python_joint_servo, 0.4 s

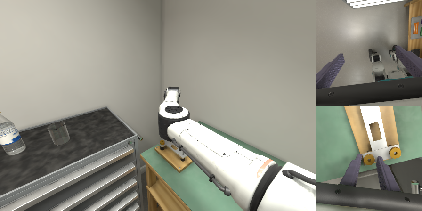R joints 86 6 90 43 93 87 156, 565 -509 82, 0 0 -100, 42 91 0, 37. L joints 125 39 -99 102 -60 98 -117, 409 163 319, 0 0 -100, 0 -100 0, 128. Torso joints 409. Base. Head -40 25. Camera 141 -59 561, 70 -58 -42, -64 -77 0
right.servo_j([1.493, 0.109, 1.577, 0.750, 1.624, 1.515, 2.720])
right.gripper.move(0.037)
left.servo_j([2.185, 0.675, -1.722, 1.777, -1.056, 1.706, -2.039])
left.gripper.move(0.128)
torso.move(0.409)
base.move(0.000, 0.000, 0.000)
head.move(-0.696, 0.437)

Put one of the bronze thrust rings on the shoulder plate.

right.servo_j([1.502, 0.009, 1.539, 1.212, 1.649, 1.575, 2.182])
